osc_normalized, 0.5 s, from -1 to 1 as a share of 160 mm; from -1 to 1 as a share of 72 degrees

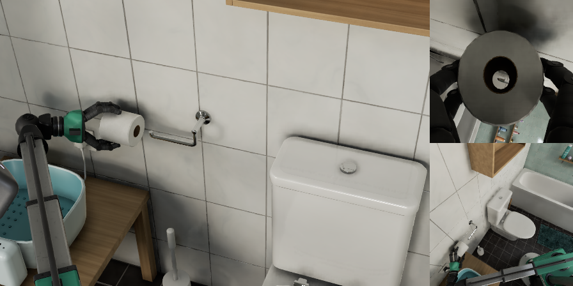R 387 873 736, 96 -21 -19, 24 23 94, 86, tips 18 -53 147, 18 50 148, -18 50 148, -18 -52 147. Camera 44 -753 2053, 28 70 -65, 91 -41 -4

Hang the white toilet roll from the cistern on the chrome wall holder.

[0.094, -0.090, -0.011, -0.007, 0.008, 0.007, -0.14, 0.000, 0.000, 0.000, 0.000, 0.000, 0.000, 0.000, 0.000, 0.000, 0.000, 0.000, 0.000]
